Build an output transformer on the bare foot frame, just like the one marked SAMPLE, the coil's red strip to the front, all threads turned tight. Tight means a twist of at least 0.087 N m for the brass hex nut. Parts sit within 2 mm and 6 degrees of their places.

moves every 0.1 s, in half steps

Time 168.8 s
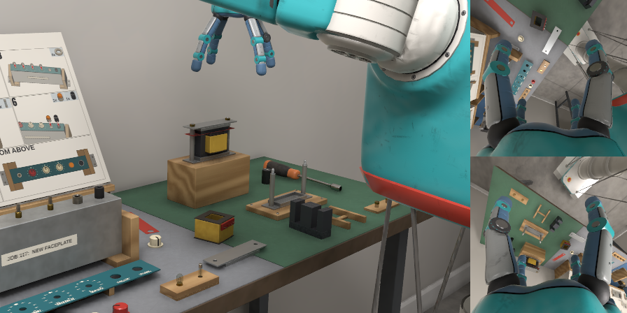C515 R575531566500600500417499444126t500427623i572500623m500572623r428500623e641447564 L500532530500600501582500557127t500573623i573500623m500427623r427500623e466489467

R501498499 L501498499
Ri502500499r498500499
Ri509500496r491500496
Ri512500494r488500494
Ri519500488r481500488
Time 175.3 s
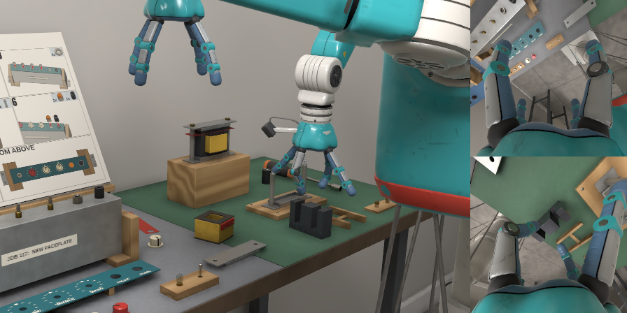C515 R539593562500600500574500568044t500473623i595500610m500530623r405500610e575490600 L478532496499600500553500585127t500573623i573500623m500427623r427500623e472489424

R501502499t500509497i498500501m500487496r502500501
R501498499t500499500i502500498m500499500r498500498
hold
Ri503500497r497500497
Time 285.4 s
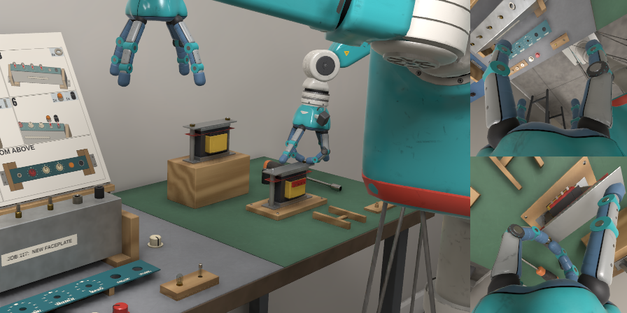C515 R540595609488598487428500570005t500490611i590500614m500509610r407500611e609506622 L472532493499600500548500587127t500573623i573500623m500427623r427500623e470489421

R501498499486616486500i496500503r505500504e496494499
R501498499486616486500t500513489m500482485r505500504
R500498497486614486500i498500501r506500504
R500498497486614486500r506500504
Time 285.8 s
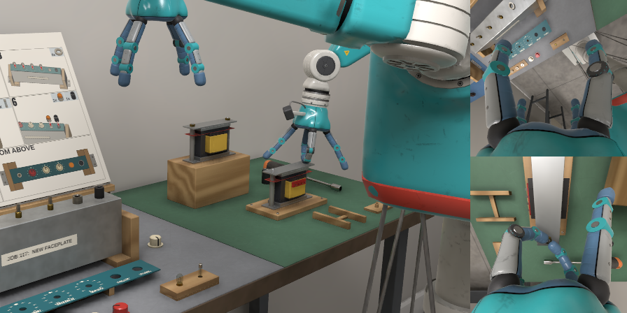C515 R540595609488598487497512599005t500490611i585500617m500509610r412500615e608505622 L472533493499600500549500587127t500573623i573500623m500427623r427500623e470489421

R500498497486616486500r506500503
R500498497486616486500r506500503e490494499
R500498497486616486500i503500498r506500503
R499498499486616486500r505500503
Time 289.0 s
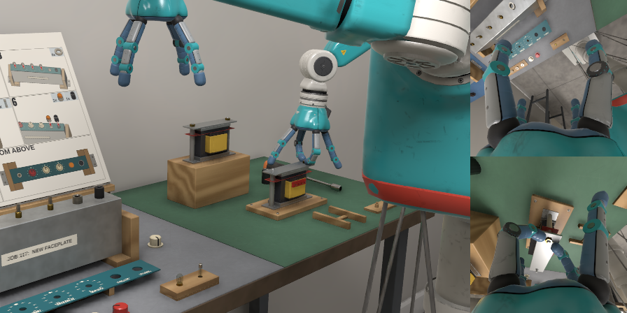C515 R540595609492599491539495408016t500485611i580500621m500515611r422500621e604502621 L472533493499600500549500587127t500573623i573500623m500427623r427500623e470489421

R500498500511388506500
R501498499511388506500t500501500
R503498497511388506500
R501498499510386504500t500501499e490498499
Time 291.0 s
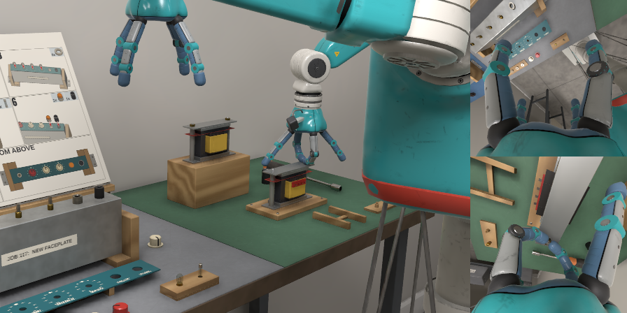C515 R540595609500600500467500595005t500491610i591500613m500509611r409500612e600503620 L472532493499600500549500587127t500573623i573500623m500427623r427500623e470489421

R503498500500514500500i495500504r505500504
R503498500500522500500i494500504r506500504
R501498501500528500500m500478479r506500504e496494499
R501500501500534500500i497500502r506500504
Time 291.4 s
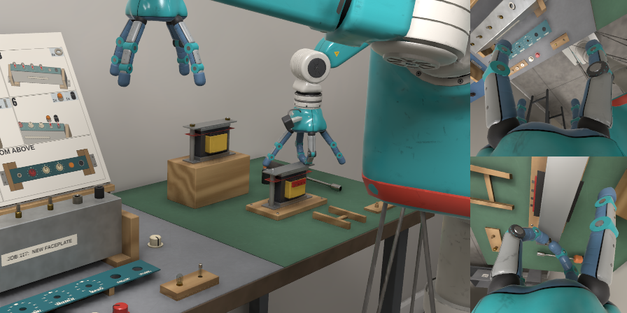C515 R540595609500600500479500598005t500491611i586500617m500509611r414500617e599502620 L472533493499600500549500587127t500573623i573500623m500427623r427500623e470489421

R503500500500540500500i496500502r505500503
R503500500500546500500
R503500500500550500500
R503500500500554500500i496500502r502500501
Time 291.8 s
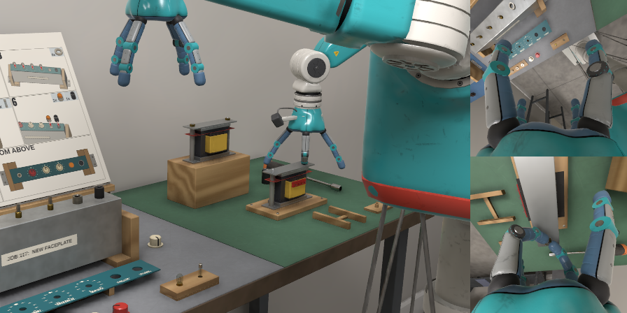C515 R540595609500600500511500599005t500491611i581500619m500510611r420500620e600503620 L472532493499600500549500587127t500573623i573500623m500427623r427500623e470489421

R503500500500554500500
R501500499500554500500
R501498499500554500500i497500501r501500500
R501498499500554500500
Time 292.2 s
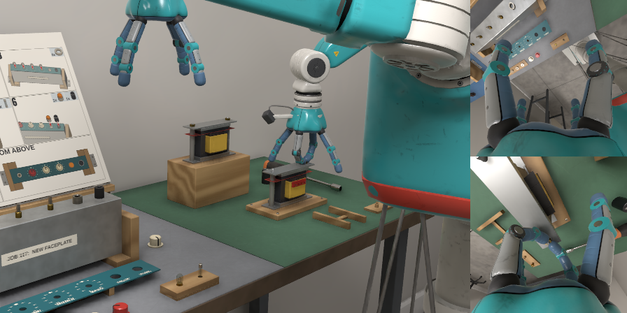C515 R540595609500600499554500584005t500491611i578500621m500510611r421500621e600503620 L472532493499600500548500587127t500573623i573500623m500427623r427500623e470489421

R501500499501554501500i498500501r502500501
R501500499501554501500e493496499
R501498499500554500500r503500501
R501500499500554500500
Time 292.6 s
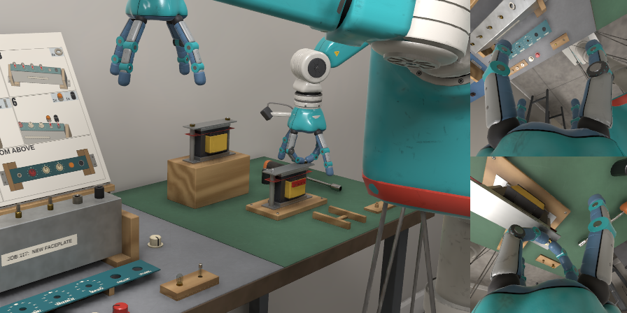C515 R540595609500600500583500556005t500491611i576500622m500510611r423500622e599502620 L472532493499600501548500587127t500573623i573500623m500427623r427500623e470489421

R501500496500550500500t500511491m500482485r501500500
R501500496500530500500t500504497m500493495r498500500
Rt500499500m500500499
Rt500498500m500502500r499500500
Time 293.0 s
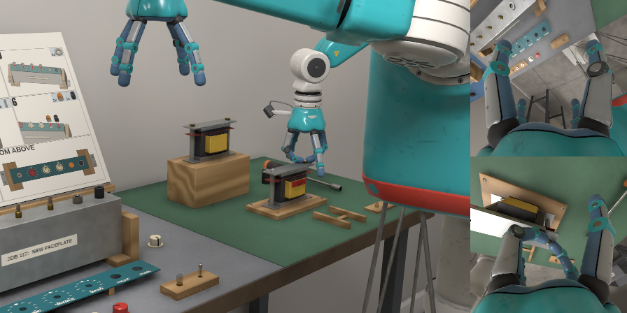C515 R540595610500600500594500535006t500491611i576500622m500510611r423500622e600503620 L472533493499600500548500587127t500573623i573500623m500427623r427500623e470489421

R503500494500500500500t500496500m500503500
Rt500495500m500504500
R501498499t500494500i510500494m500505500r492500495
Rt500495501i515500491m500505501r490500494
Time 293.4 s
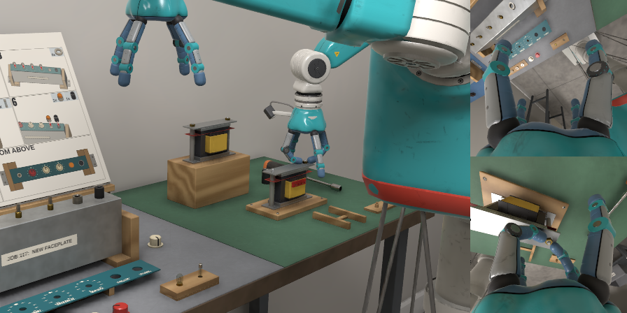C515 R540595609500600500594500535014t500486610i577500621m500514610r422500621e600503620 L472532493499600500549500587127t500573623i573500623m500427623r427500623e470489421

Rt500496501i516500490m500504501r489500493
Ri512500492m500503501r489500492
Rt500498501i507500494r490500492
Rt500499501i504500496m500501500r492500494
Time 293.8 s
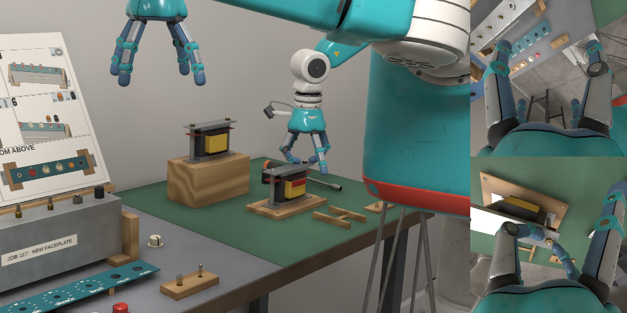C515 R540595609500600500594500535021t500483611i595500610m500517611r408500612e600503620 L472532493499600500549500587127t500573623i573500623m500427623r427500623e470489421

Rt500503499i501500499m500496498r497500498
Rt500505498i499500501m500492496r504500503
Rt500507496i497500502m500489494
Rt500499501i503500497m500502502r498500498
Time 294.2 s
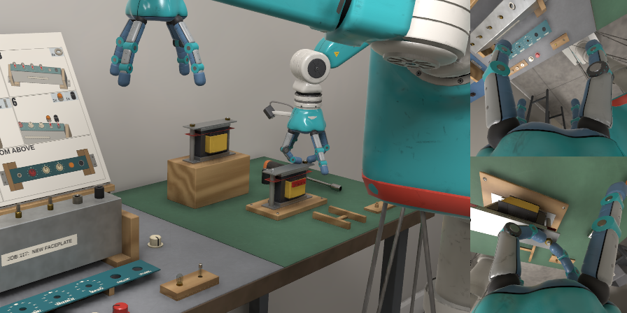C515 R540595609500600500594500535010t500487609i592500612m500511608r409500612e600503620 L472532493499600500548500587127t500573623i573500623m500427623r427500623e470489421

hold
Ri505500496m500506504
hold
Rt500499501m500502501
hold
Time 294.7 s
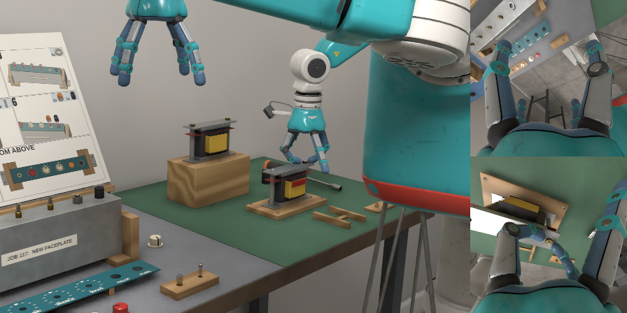C515 R540595609500600500594500535018t500484611i596500608m500516611r404500608e600503620 L472532493499600500548500587127t500573623i573500623m500427623r427500623e470489421

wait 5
Rt500499501
hold
hold
R501480499
R506464500500496500500
R527470499500474500500
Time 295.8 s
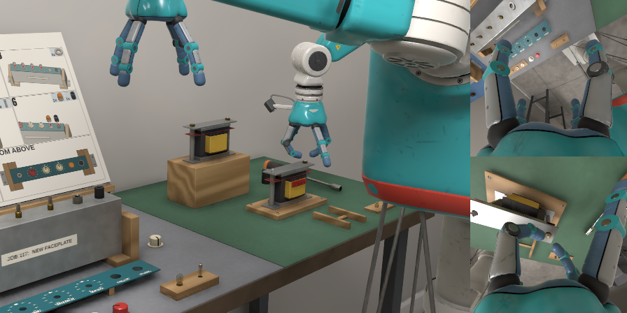C515 R541591609500600500592500539019t500484612i596500608m500516611r404500608e601501621 L472533493499600500548500587127t500573623i573500623m500427623r427500623e470489421

R554490495500452500500
R572506496500438500500t500501500m500499500
R576514497499430501500
R578516496497430500500
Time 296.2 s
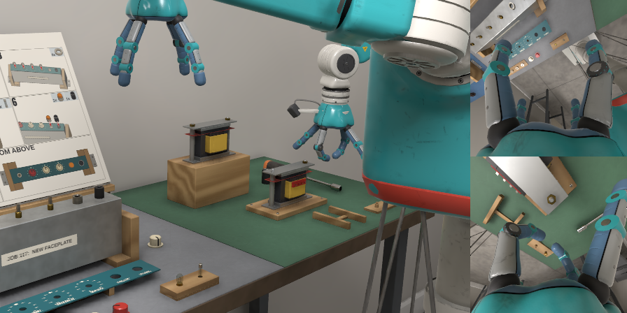C515 R556593608500600500564500577018t500484612i596500608m500516611r404500608e613499621 L472532493499600500548500587127t500573623i573500623m500427623r427500623e470489421

R576518495499430499500
R576522495500428500500
R578522496500430500500e548488494
R575522496500432500500
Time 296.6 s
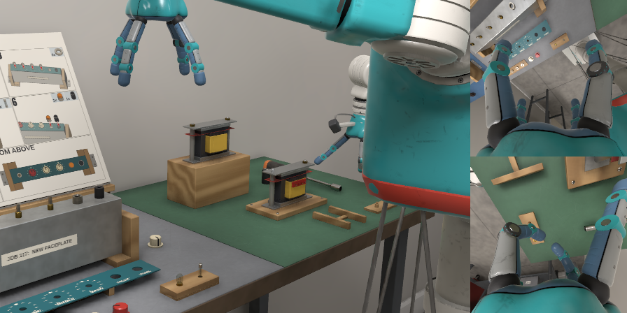C515 R571598608500600500522500598017t500485612i596500608m500515611r404500608e624497621 L472532493499600500548500587127t500573623i573500623m500427623r427500623e470489421

R569522496500436500500
R561524496500446500500
R548522497500456500500
R533520499500470500500
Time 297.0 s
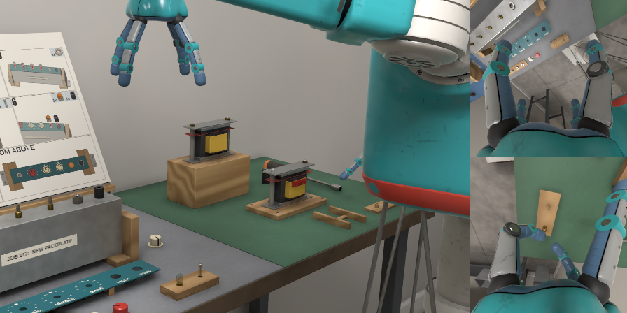C515 R585604607500600500477500597017t500485612i596500608m500515611r404500608e632497619 L472532493499600500548500587127t500573623i573500623m500427623r427500623e470489421

R520516497499482499500
R510508499
R503502500500498500500
hold
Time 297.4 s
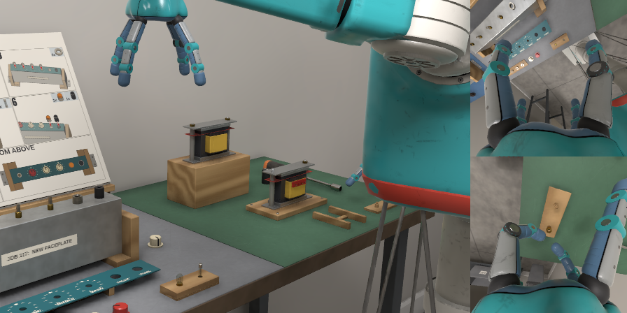C515 R586606607500600500472500596017t500485612i596500608m500515611r404500608e632498619 L472532493499600500549500587127t500573623i573500623m500427623r427500623e470489421

hold
hold
R501510501
R501522501
R501526501
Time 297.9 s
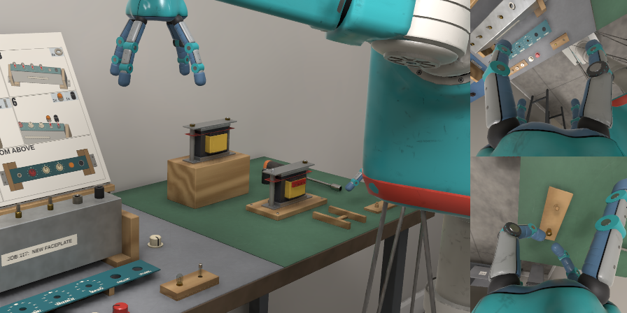C515 R586609607500600500472500596017t500485612i596500608m500515611r404500608e631499620 L472532493499600500548500587127t500573623i573500623m500427623r427500623e470489421

R501522501
R503518500
R501514501501500501500
R500508500
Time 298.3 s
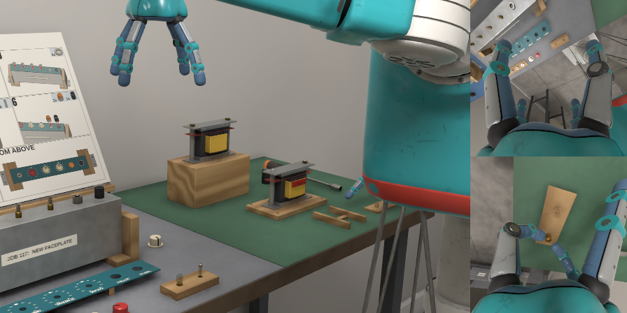C515 R587614608500600500472500596017t500485612i596500608m500515611r404500608e629502620 L472532493499600500548500587127t500573623i573500623m500427623r427500623e470489421

hold
hold
Rt500504500m500496500
Rt500505500m500495500
Rt500505500m500495500
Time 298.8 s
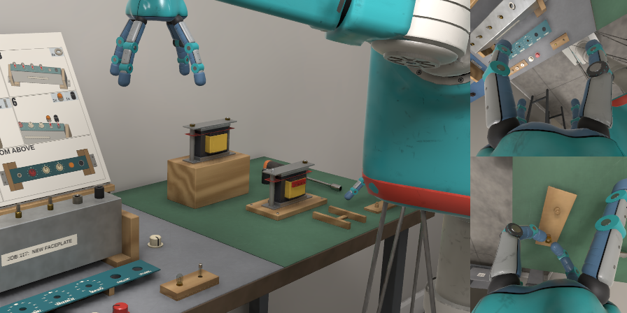C515 R586614608500600500472500596012t500488612i596500608m500513612r404500608e629503620 L472532493499600500548500587127t500573623i573500623m500427623r427500623e470489421

Rt500505500m500494500
Rt500505500m500495500
Rt500501499m500498499
Rt500502498i498500501m500497497r503500502
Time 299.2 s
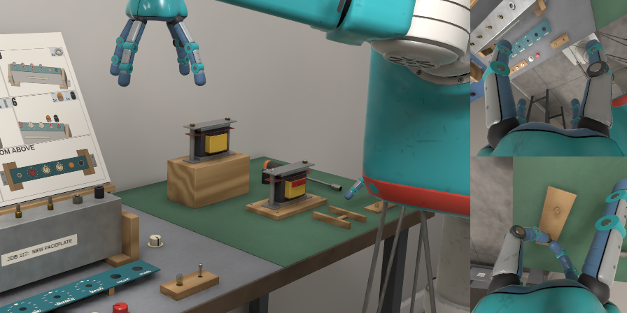C515 R586614608500600500472500596006t500491612i596500609m500510612r404500608e629503620 L472532493499600500548500587127t500573623i573500623m500427623r427500623e470489421

Ri497500502r504500504
Ri497500503
Ri496500503r504500503
Rt500501499i496500503r502500502
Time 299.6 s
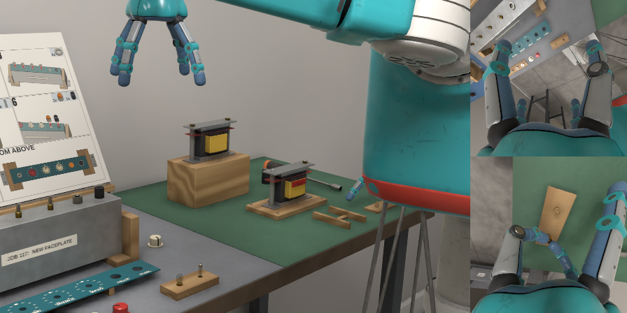C515 R586614608500600500472500596005t500491611i592500612m500510611r409500613e629503620 L472532493499600500548500587127t500573623i573500623m500427623r427500623e470489421

hold
Ri497500502r502500501
Rr501500500
hold
Rr501500501
hold
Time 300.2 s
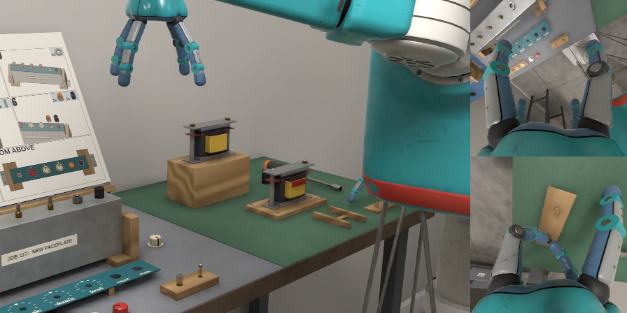C515 R586614608500600500472500596005t500491611i588500614m500510611r410500613e629503620 L472532493499600500548500587127t500573623i573500623m500427623r427500623e470489421

hold
R501490499
R500480500
R500470500
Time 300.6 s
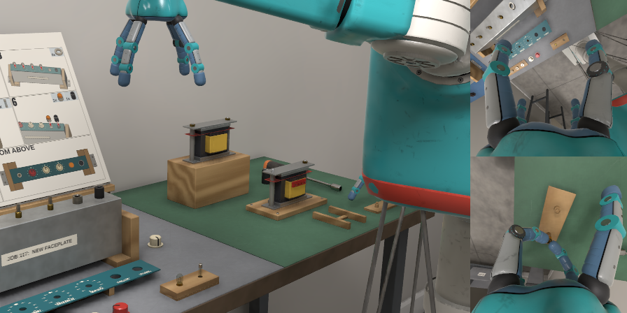C515 R586612608500600500472500596005t500491611i588500615m500510611r411500615e630501620 L472532493499600500548500587127t500573623i573500623m500427623r427500623e470489421

R494464497500496500500
R469462491500482500500
R445460484500468500500
R427460480500458500500e450492507
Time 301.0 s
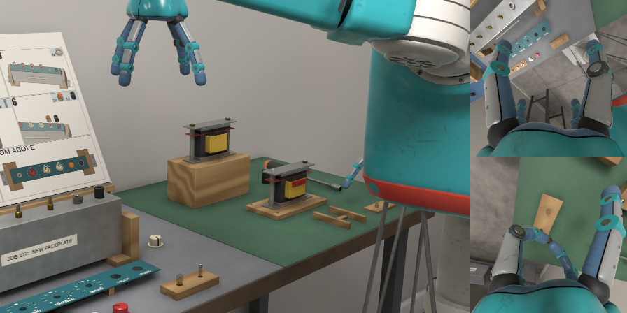C515 R580604606500600500459500591005t500491611i588500615m500509611r411500615e628498620 L472532493499600500548500587127t500573623i573500623m500427623r427500623e470489421

R415460477500454500500e434494507
R411460476500450500500
R410462474500448500500
R410462474500448500500
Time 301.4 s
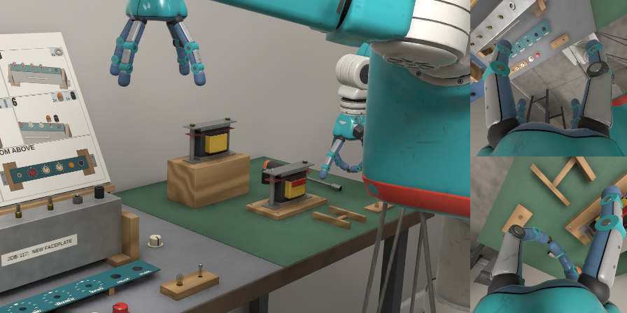C515 R561596601500600500429500570005t500491611i588500615m500509611r411500615e614497621 L472532493499600500549500587127t500573623i573500623m500427623r427500623e470489421

R408462473500448500500
R410462474500448500500
R411466476500448500500
R414470476501450501500
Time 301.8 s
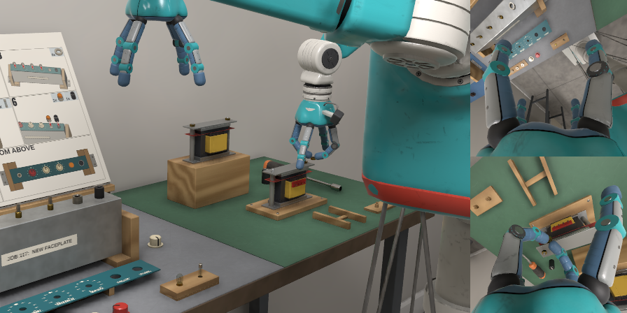C515 R540588595500600500407500536005t500491611i588500615m500509611r411500615e597497619 L472532493499600500548500587127t500573623i573500623m500427623r427500623e470489421

R419476476501454501500e428494479
R428486479500458500500e432500477
R439496481500464500500e448510481
R460508489500476500500
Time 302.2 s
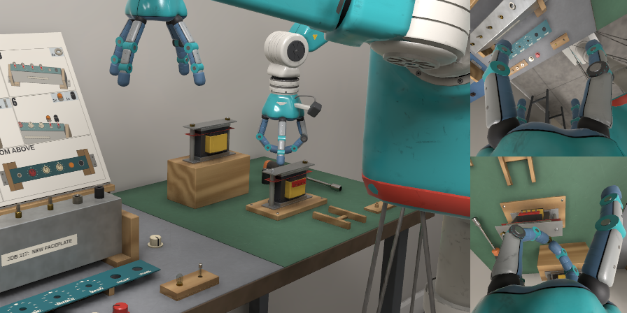C515 R524585590500600500400500505005t500491611i588500615m500509611r411500615e583497615 L472532493499600500548500587127t500573623i573500623m500427623r427500623e470489421

R480516494501488501500
R493512496500494503500
hold
R501496499500500500500
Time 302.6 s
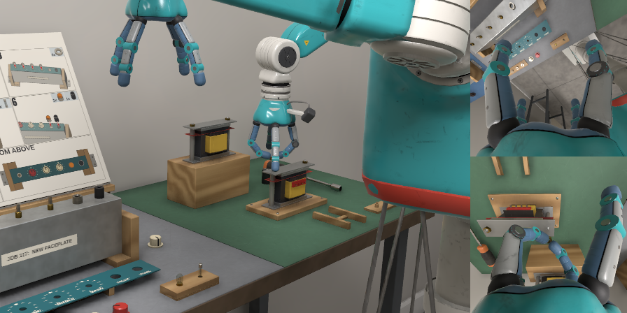C515 R521588589499600500400499499005t500491611i588500615m500509611r411500615e580499614 L472532493499600500548500587127t500573623i573500623m500427623r427500623e470489421

R503496500
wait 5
R501496499
hold
hold
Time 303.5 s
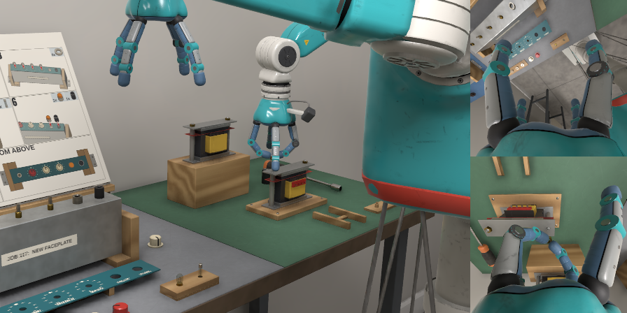C515 R521588590500600500400500499005t500491611i588500615m500509611r411500615e580499614 L472532493499600500549500587127t500573623i573500623m500427623r427500623e470489421

hold
R504508499
R506520497
R506522497
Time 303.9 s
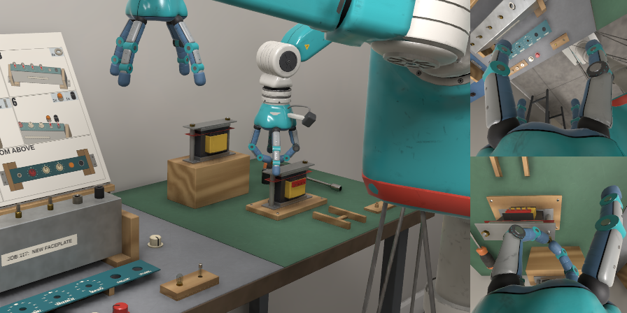C515 R522591589500600500400500499005t500491611i588500615m500509611r411500615e579500614 L472532493499600500549500587127t500573623i573500623m500427623r427500623e470489421

R503516497
R501508499
R501504499
R503502500
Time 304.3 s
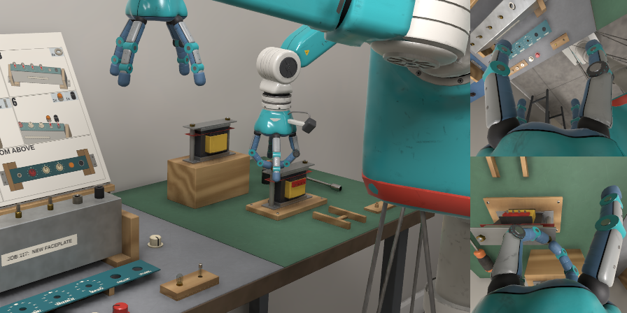C515 R522593589500600500400500499005t500491611i588500615m500509611r411500615e579502613 L472532493499600500548500587127t500573623i573500623m500427623r427500623e470489421

hold
hold
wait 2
R501500499501550499500t500504497m500495497
R500500500503598497500t500506495i497500502m500491494r502500501
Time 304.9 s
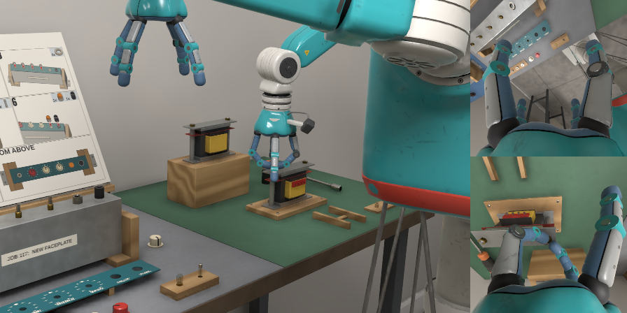C515 R522593589500600501401500514005t500491611i588500615m500510611r411500615e579503613 L472532493499600500548500587127t500573623i573500623m500427623r427500623e470489421

R500500500504614499500t500507495i495500503m500489493r504500503e489500494
R500500500504618499500i494500503r505500503
R500500500504618501500i494500503r506500503
R501500499506616503500i496500503r504500502e493496496
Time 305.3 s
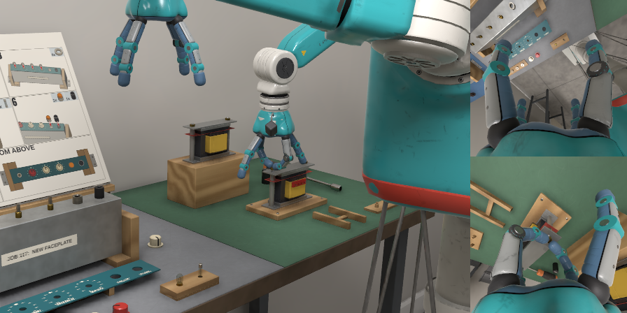C515 R522593589503600502438500579005t500491611i583500617m500509611r416500618e577503613 L472532493499600501548500587127t500573623i573500623m500427623r427500623e470489421

R501500499507618501500i497500502r505500503
R501500499507618501500i496500502r506500503
R501500499507616501500i495500503r505500502
R501500499508616503500e493498496
